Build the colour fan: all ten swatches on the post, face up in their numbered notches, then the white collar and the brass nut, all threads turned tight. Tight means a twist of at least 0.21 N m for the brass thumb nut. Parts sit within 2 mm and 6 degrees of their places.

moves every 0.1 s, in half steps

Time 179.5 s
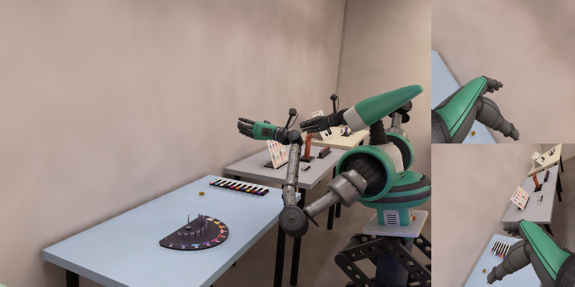C512 R609566701408534517522512597096t515488623i521606624m504606625r487607622l472604602e723539701 L544555644472489595596506529096t515512623i521394624m504394625r487393622l472396602e574631555

hold
R502492499e504486491 L502490499e515514526
R504474498501500502500e511460474 L505472497501500502500e544526568
R505454497e517434462 L507454496e569520595
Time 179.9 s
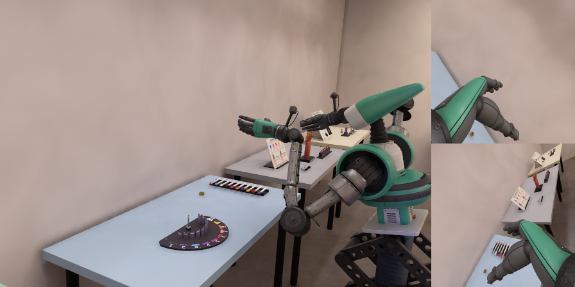C512 R609562700407533517522511597096t515488623i521606624m504606625r487607622l472604602e724536699 L544552644472488595596507528096t515512623i521394624m504394625r487393622l472396602e578633561

R507444496e514422461 L505446497e578502599
R504444498e510424466 L502446499e580484594
R498454501e503430471 L499456503e581476584
R495470503499500498500e498434479 L496470505e585476569
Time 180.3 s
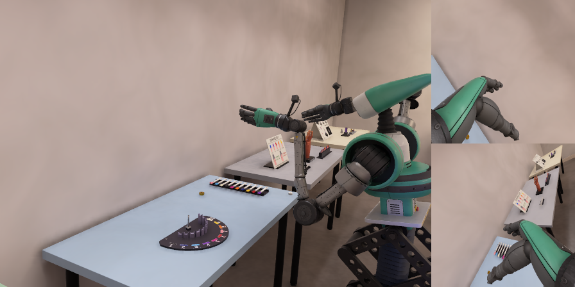C512 R610552700407533517522511597096t515488623i521606624m504606625r487607622l472604602e727521691 L545541644472489595596507528096t515512623i521394624m504394625r487393622l472396602e594631580

R496488505e493450486 L494490505e582482559
Le555494542
L496506502499500498500
R498500501 L498500501
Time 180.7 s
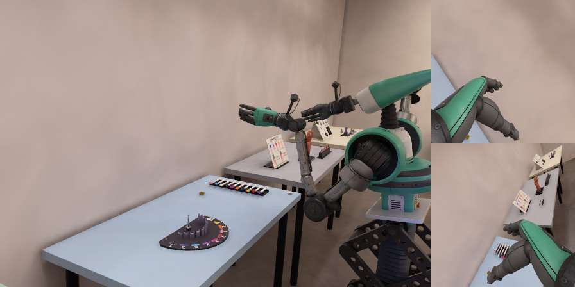C512 R609551701408534517522512597096t515488623i521606624m504606625r487607622l472604602e726515690 L544541644472489595596506529096t515512623i521394624m504394625r487393622l472396602e605629588

R497496499500500500500
hold
B501500497
B502500489
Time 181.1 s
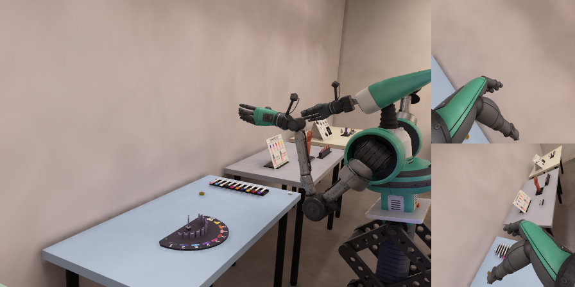C512 R609551701408534518523512597096t515488623i521606624m504606625r487607622l472604602e726515689 L544541645473489596596506528096t515512623i521394624m504394625r487393622l472396602e604629589

B505499478
B507499467
B510498458
B511498449
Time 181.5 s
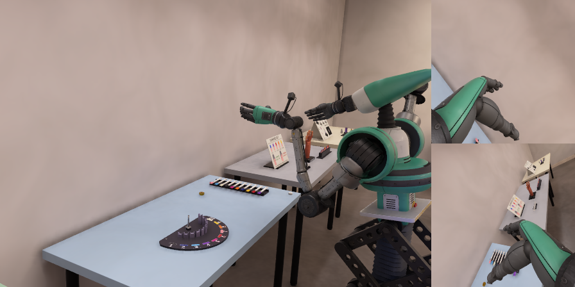C512 R618551710410534527532512594096t515488623i521606624m504606625r487607622l472604602e731515687 L547541661482489598598506518096t515512623i521394624m504394625r487393622l472396602e602629597

B513497440
B515497432
B517497426
R501500502 B517497422
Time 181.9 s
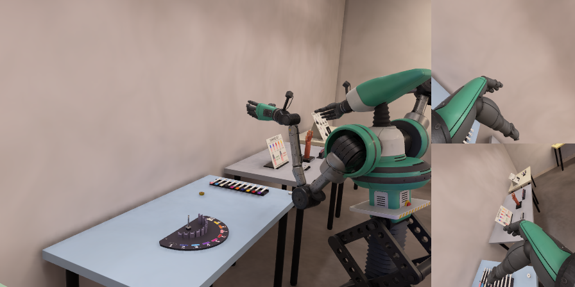C512 R637551725417534544550512586096t515488623i521606624m504606625r487607622l472604602e744515681 L558541690502489599600506499096t515512623i521394624m504394625r487393622l472396602e600629616

B518496418
B519496415
B519496414
B518496415
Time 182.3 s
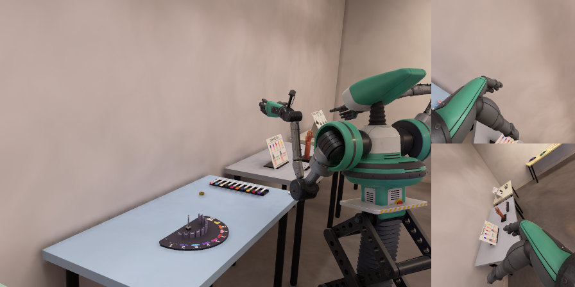C512 R664551737430534562569512571096t515488623i521606624m504606625r487607622l472604602e757515669 L579541723526489596597506475096t515512623i521394624m504394625r487393622l472396602e602629641

B518496417
B518496420
B517496425
B515497431
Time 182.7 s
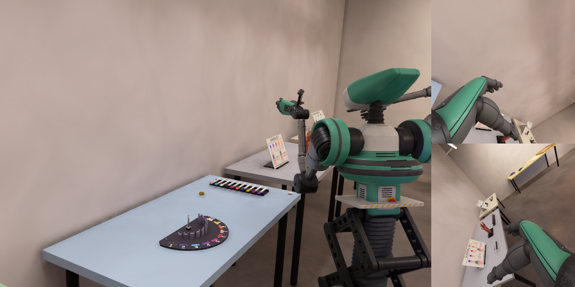C512 R692551743445534576583512554096t515488623i521606624m504606625r487607622l472604602e767515656 L606541748546489588589506454096t515512623i521394624m504394625r487393622l472396602e610629663

B513497438
B512498446
B510498455
B508499465
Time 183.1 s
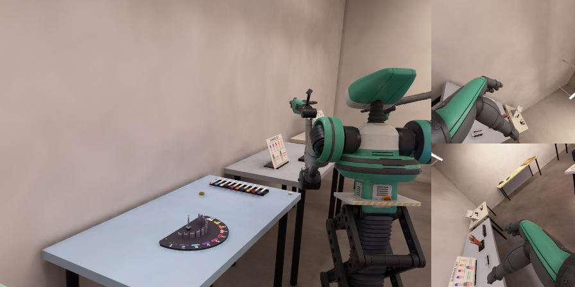C512 R710551743457534584590512541096t515488623i521606624m504606625r487607622l472604602e772515645 L626541761559489580581506442096t515512623i521394624m504394625r487393622l472396602e618629677

B505499475
B503500486
hold
hold
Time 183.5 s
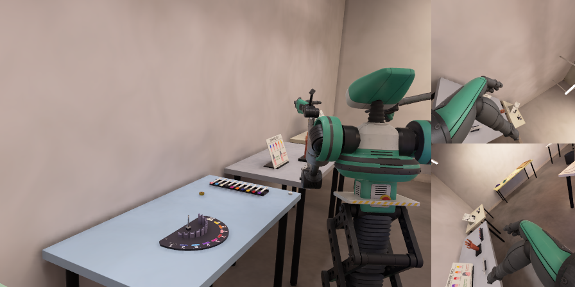C512 R714551743460534585592512538096t515488623i521606624m504606625r487607622l472604602e773515641 L631541763561489578579506439096t515512623i521394624m504394625r487393622l472396602e621629681

hold
hold
hold
hold
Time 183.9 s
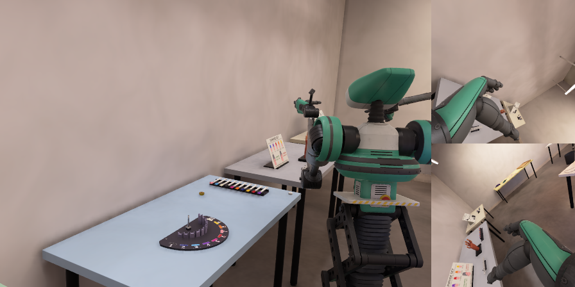C512 R714551743460534585592512538096t515488623i521606624m504606625r487607622l472604602e773515641 L631541763561489578579506439096t515512623i521394624m504394625r487393622l472396602e621629681

Li498500500m500512501r500507501l500501501
Li496500500m500543488r500533498l502518507
Li495500500m501558464r502561474l505549500
Lm502542455r502554453l507562474
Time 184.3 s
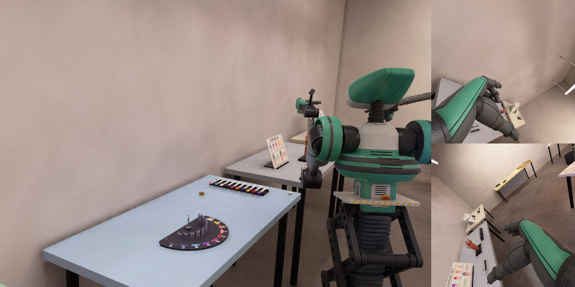C512 R714551743460534585592512538096t515488623i521606624m504606625r487607622l472604602e773515641 L631541763561489578579506439076t515512623i517395624m505447601r487446607l474434608e621629681

Li498500500m502518467r504528453l505542452
Lm501504486r502506473l503515462
Lm500502493r500501491
Lm500501495r500500495l500499494
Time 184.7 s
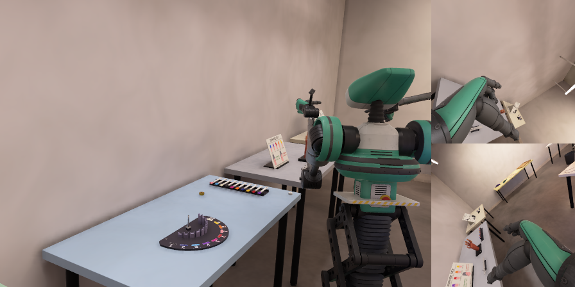C512 R714551743460534585592512538096t515488623i521606624m504606625r487607622l472604602e773515641 L631541763561489578579506439072t515512623i515395624m506456576r490460569l478462563e621629681

L496500502
L490500503496500502500r500500498l501500498e480496506
L476504506492498506500r500500499l501500499e452492511
L458510510487496509500e418486515
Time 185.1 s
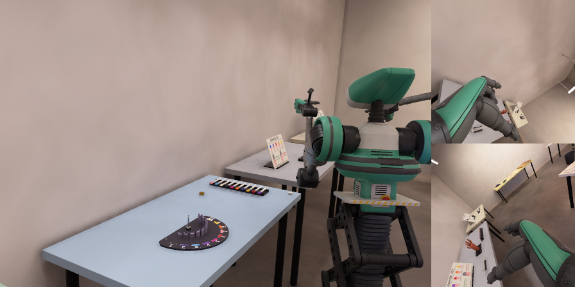C512 R714551743460534585592512538096t515488623i521606624m504606625r487607622l472604602e773515641 L628542764561494579579506439072t515512623i515394624m506457574r490460566l479461560e617628682

L438520516482494514500t500495501i500504501e393482510
L423532517477492516500t500490502i500510502e400482502
L416546516475492517500t500489501i500511501e423488490
L416562516473492518500t500487500i500513500
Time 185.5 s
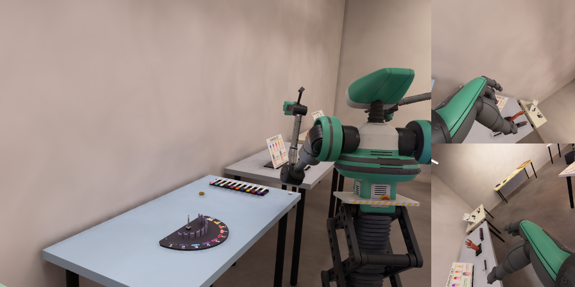C512 R714551743460534585592512538096t515488623i521606624m504606625r487607622l472604602e773515641 L612550768556513582582506443055t515501625i515406626m506457574r490460566l479461559e598625683

L416576516473494518500t500490500i500511500
L415590514473494518500t500489500i500512500
L416602512475492517500t500488500i500512500
L417614509474492515500t500489500i500512500
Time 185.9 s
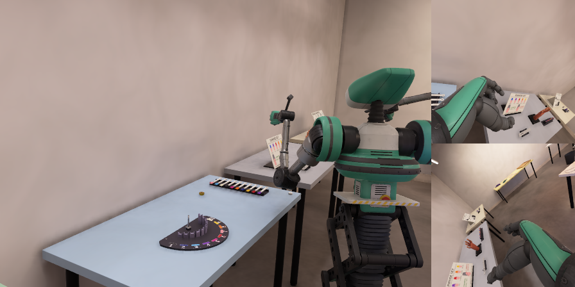C512 R714551743460534585592512538096t515488623i521606624m504606625r487607622l472604602e773515641 L595570771550535580584506445033t515487625i515422625m506457574r490460566l479461559e589628675

L419622508476492515500t500490500i500512500
L420628505476492515500t500491500i500512500e473520433
L419634503476494515500t500491500i500511500
L419636499478494514500t500490500i500506500
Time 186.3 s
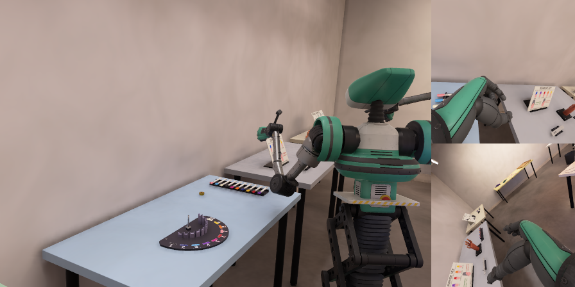C512 R714551743460534585592512538096t515488623i521606624m504606625r487607622l472604602e773515641 L578598772542552574585505448014t515476625i516436626m506457574r490460566l479461559e583632662

L420636498478494514500t500496499i500505499
L422632497478492514500t501484495i502517494m500500498r500500498l500499498
L421626495479492511500t500497500i500501500m500499500r499500500l500499500
L421620491479494511500t500493499i501505499m500500499r500500499e483498471
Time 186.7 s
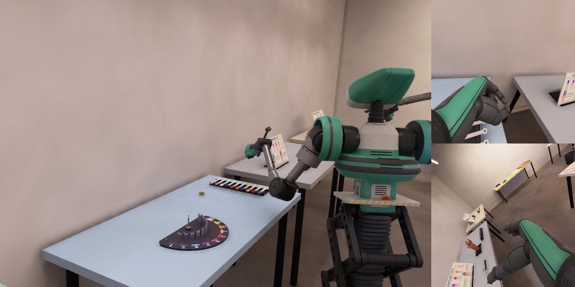C512 R714551743460534585592512538096t515488623i521606624m504606625r487607622l472604602e773515641 L562625772534566567587505451000t516466623i516444624m506456573r490460565l479461559e581634652

L422612488480494510500t501487496i502510496m500500497r500500497l500500498e479492477
L422600488481494512500t499502501i499496501m500500501r500500501l500501501
L426586486481494512500t499507502i498490503
L431572484482494509500i498490503m500500502r500500502l500500502
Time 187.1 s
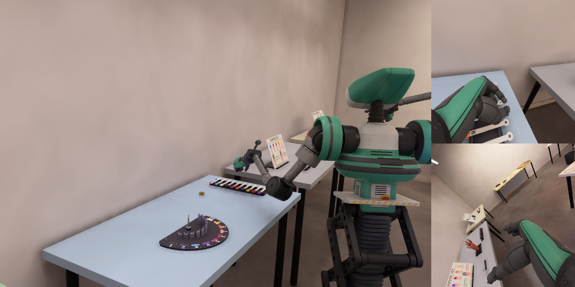C512 R714551743460534585592512538096t515488623i521606624m504606625r487607622l472604602e773515641 L546646769526577558588505453003t515466624i516441625m506456574r490460566l478461560e577632649

L441560485486494507500
L456546489489496505500
L471532492493498504500
L487516496
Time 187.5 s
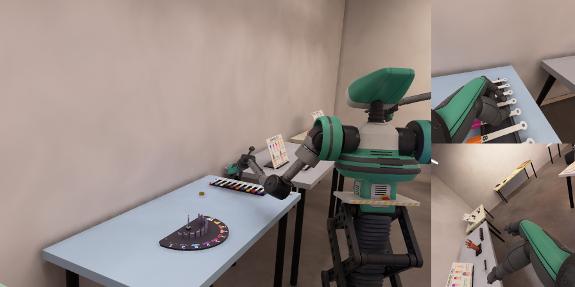C512 R714551743460534585592512538096t515488623i521606624m504606625r487607622l472604602e773515641 L537655767523582553589505455006t515468624i515439626m506456574r490460566l478461560e575630649

L495506498
L500502500
hold
hold
L500500500
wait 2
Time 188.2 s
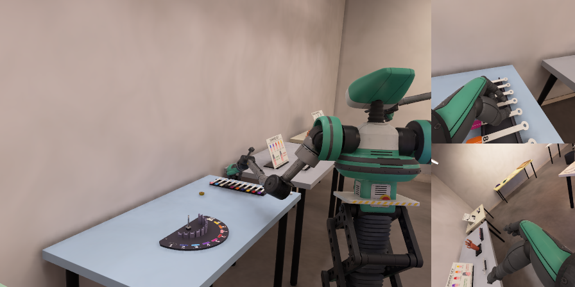C512 R714551743460534585592512538096t515488623i521606624m504606625r487607622l472604602e773515641 L537656767522582553589505455006t515468624i515439626m506456574r490460566l478461560e575630649

hold
L485504497
L470510495501500502500
L466512495
L476512497
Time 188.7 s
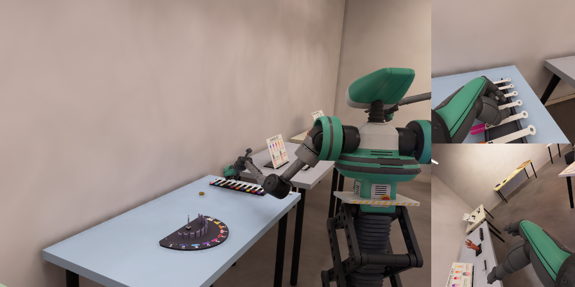C512 R714551743460534585592512538096t515488623i521606624m504606625r487607622l472604602e773515641 L533658766522582553589506455006t515468624i515439626m506456574r490460566l478461560e574630649

L486508498
L495504498
L499502498
L500502500
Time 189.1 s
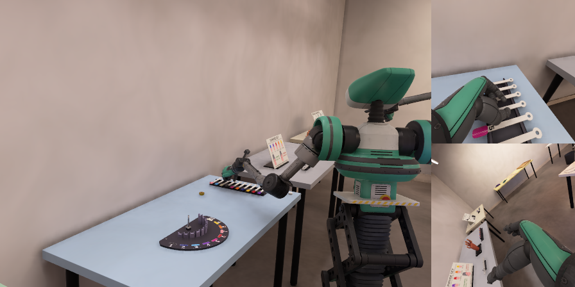C512 R714551743460534585592512538096t515488623i521606624m504606625r487607622l472604602e773515641 L531659766522582553589506455006t515468624i515439626m506456574r490460566l478461560e573629650

hold
L500500500
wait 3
L500508500
L500514500497502499500
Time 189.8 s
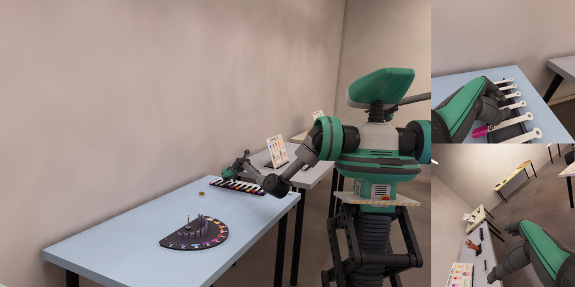C512 R714551743460534585592512538096t515488623i521606624m504606625r487607622l472604602e773515641 L531660766522582553589506455006t515468624i515439626m506456574r490460566l478461560e573629650

L500518500
L499516498
L499516498
L499512498
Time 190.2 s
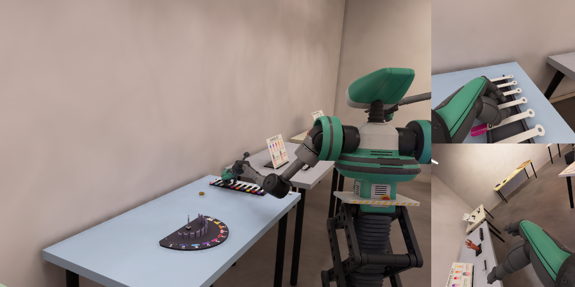C512 R714551743460534585592512538096t515488623i521606624m504606625r487607622l472604602e773515641 L531663766523582552589505454006t515468624i515439626m506456574r490460566l478461560e574629650

hold
hold
hold
Lt500496500i500505500
hold
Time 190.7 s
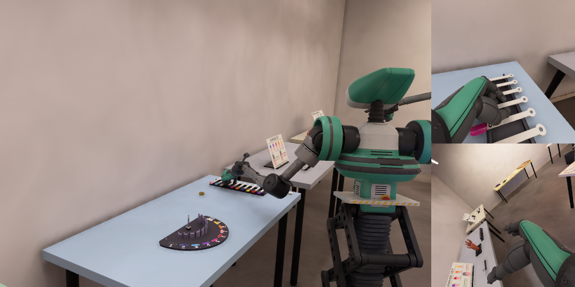C512 R714551743460534585592512538096t515488623i521606624m504606625r487607622l472604602e773515641 L531664766523582552589505454005t515467624i515439626m506456574r490460566l478461560e574629650

Lt500496500i501506500
Lt501500500i500502499
Lt501497499i501504498m500500499r500500499l501500499
Lm500500497r500500497l501500497
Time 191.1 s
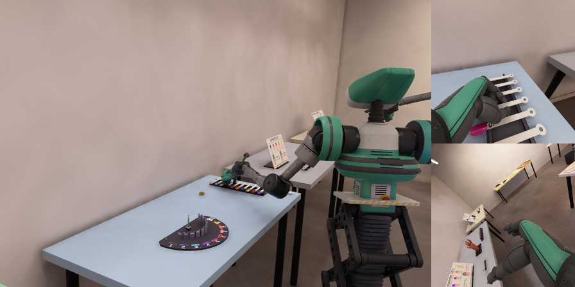C512 R714551743460534585592512538096t515488623i521606624m504606625r487607622l472604602e773515641 L531664766523582552589505454002t515466624i516443625m506456574r490460566l478461560e574629650

Lt500495499i501504499
Lm500500497
Lr500499498l500499499
hold
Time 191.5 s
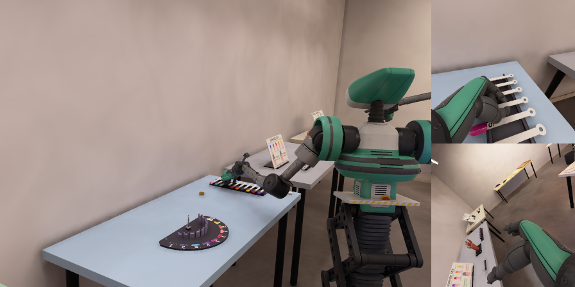C512 R714551743460534585592512538096t515488623i521606624m504606625r487607622l472604602e773515641 L531664766523582552589505454001t515465624i516443625m506456570r490460562l479460557e574629650

hold
L500490491
L499476476
L495454446500498500500
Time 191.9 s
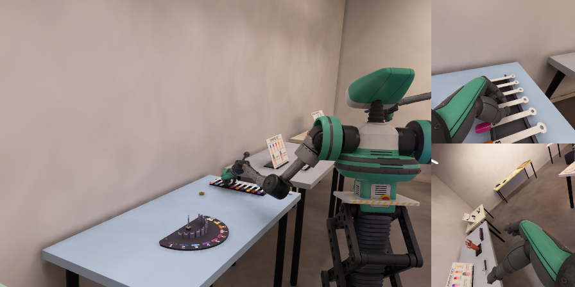C512 R714551743460534585592512538096t515488623i521606624m504606625r487607622l472604602e773515641 L530661763522582552589505454001t515465624i516443625m506456570r490459562l479460556e573630648

L492436419
L488424389500498500500
L484424371500498500500e492488387
L481440362500498500500e505486383
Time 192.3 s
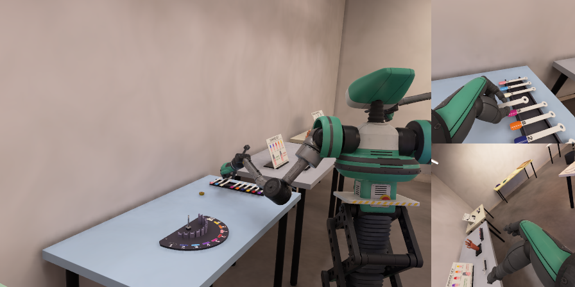C512 R714551743460534585592512538096t515488623i521606624m504606625r487607622l472604602e773515642 L527647739521582553590506457001t515465624i516443625m506456570r490459562l479460556e571629629

L477458359500498500500
L474478356498496501500
L469494356
L466500358499498498500
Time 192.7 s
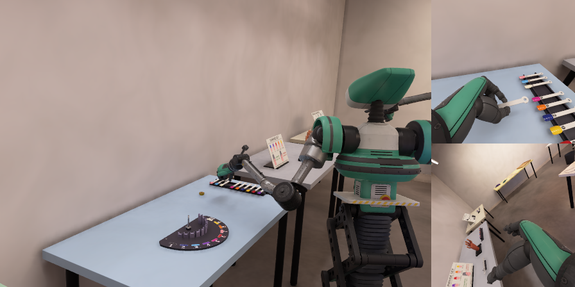C512 R714551743460534585592512538096t515488623i521606624m504606625r487607622l472604602e773515641 L521643710519583553591506459001t515465624i516443625m506456570r490459562l479460556e578626608

L464500359499496498500
L462498360
L458500362498496501500e540468433
L454500362
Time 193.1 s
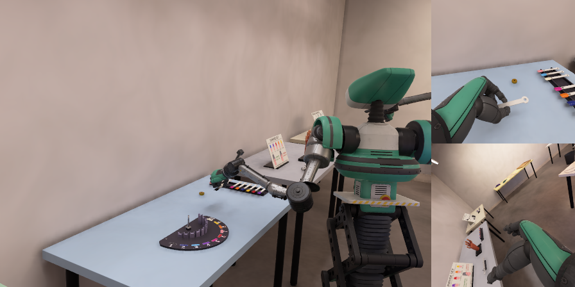C512 R714551743460534585592512538096t515488623i521606624m504606625r487607622l472604602e773515641 L513643682517583553592505461001t515465624i516443625m506456570r490459562l479460556e587621592

L453500364500496500500
L451498365500496500500
L450500366498496501500
L446498368498496501500
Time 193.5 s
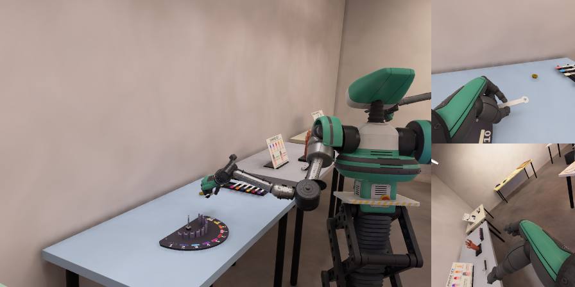C512 R714551743460534585592512538096t515488623i521606624m504606625r487607622l472604602e773515641 L502643654516583553593505463001t515465624i516443625m506456570r490459562l479460556e592616584

L444500369500496500500
L442498370500496500500
L439500372498496501500
L437500373498496501500
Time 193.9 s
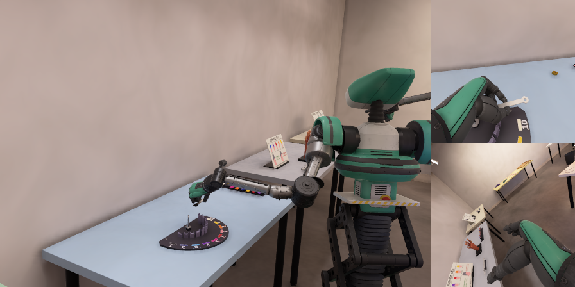C512 R714551743460534585592512538096t515488623i521606624m504606625r487607622l472604602e773515641 L490643628515583553594505466001t515465624i516443625m506456570r490459562l479460556e589612583

L434500375498496501500
L435502383498494501500
L441506393
L453510416498496501500
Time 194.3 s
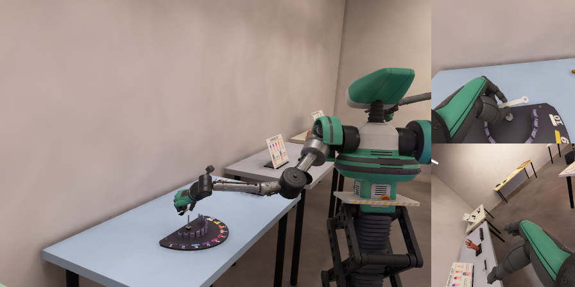C512 R714551743460534585592512538096t515488623i521606624m504606625r487607622l472604602e773515641 L478644605513583554595505468001t515465624i516443625m506456570r490459562l479460556e576605586

L465512441
L480512470
L492508488
hold
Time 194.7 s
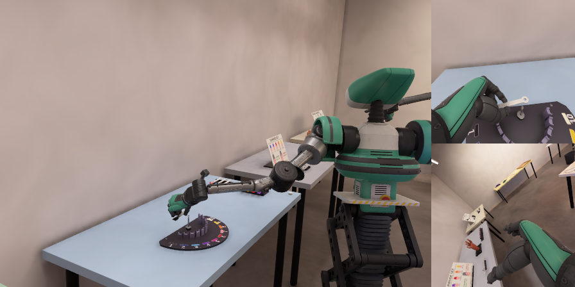C512 R714551743460534585592512538096t515488623i521606624m504606625r487607622l472604602e773515641 L474646599513583554595506469001t515465624i516443625m506456570r490459562l479460556e568600590

hold
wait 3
L500500500
hold
hold
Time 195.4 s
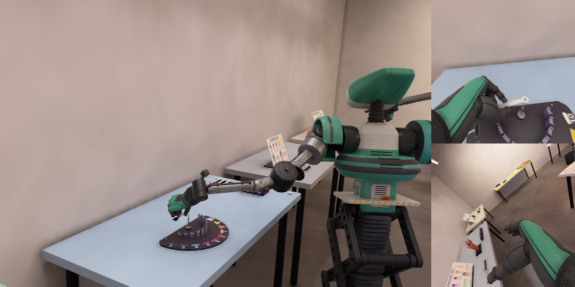C512 R714551743460534585592512538096t515488623i521606624m504606625r487607622l472604602e773515641 L474646599513584553595505469001t515465624i516443625m506456570r490459562l479460556e568600589

L502508495496498497500
L504516491495498494500
L503520489
L503520492497500495500
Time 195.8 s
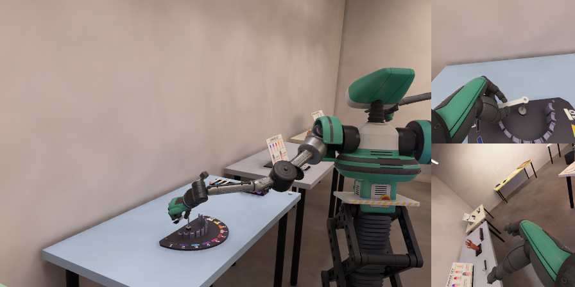C512 R714551743460534585592512538096t515488623i521606624m504606625r487607622l472604602e773515641 L475649597515585551595502470001t515465624i516443625m506456570r490459562l479460556e568600590

L501516497
L500512500
L498510501
L499510503
